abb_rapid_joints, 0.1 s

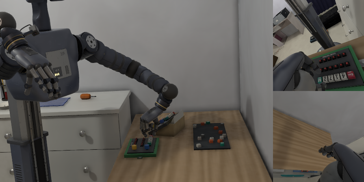R joints 36 100 -14 117 -87 72 -155, 436 -428 442, 0 0 -100, 100 0 0, 96, tips 15 -12 123, 21 106 124, 4 106 125, -13 107 122, -28 104 102. L joints 21 61 -42 100 93 -94 -109, 324 329 71, -4 6 -100, 73 69 1, 13, tips 15 -26 124, 15 -65 125, 7 -44 74, -10 -41 66, -21 -39 60. Torso joints 792. Base. Camera 1296 -1282 675, -53 83 -21, 85 52 -7
T_ROB_R: MoveAbsJ [36.1,100.3,-14.4,116.9,-87.4,71.8,-154.7], vmax, fine, tool0;
T_ROB_R: g_MoveTo 96.0;
T_ROB_R: Set_thumb [14.9,-12.0,123.1];
T_ROB_R: Set_index [21.1,105.6,124.2];
T_ROB_R: Set_middle [3.9,106.3,125.3];
T_ROB_R: Set_ring [-12.6,106.7,121.6];
T_ROB_R: Set_little [-28.2,104.4,102.2];
T_ROB_L: MoveAbsJ [21.1,61.5,-42.5,99.9,93.2,-93.6,-109.0], vmax, fine, tool0;
T_ROB_L: g_MoveTo 13.1;
T_ROB_L: Set_thumb [15.0,-26.4,124.4];
T_ROB_L: Set_index [15.3,-65.1,125.3];
T_ROB_L: Set_middle [6.5,-43.8,74.1];
T_ROB_L: Set_ring [-9.5,-40.6,65.8];
T_ROB_L: Set_little [-21.0,-39.3,59.6];
Set_torso [792.4];
Set_base [0.0,0.0,0.0];

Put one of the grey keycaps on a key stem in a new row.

T_ROB_R: MoveAbsJ [35.8,100.0,-14.0,117.0,-87.7,72.1,-154.5], vmax, fine, tool0;
T_ROB_L: MoveAbsJ [17.5,64.8,-36.4,91.2,100.7,-85.1,-100.5], vmax, fine, tool0;
T_ROB_L: g_MoveTo 8.9;
T_ROB_L: Set_thumb [15.0,-29.4,123.4];
T_ROB_L: Set_index [15.3,-61.1,124.3];
T_ROB_L: Set_middle [6.5,-43.8,73.1];
T_ROB_L: Set_ring [-9.5,-40.6,64.8];
T_ROB_L: Set_little [-21.0,-39.3,58.6];
Set_base [-0.1,0.0,0.0];
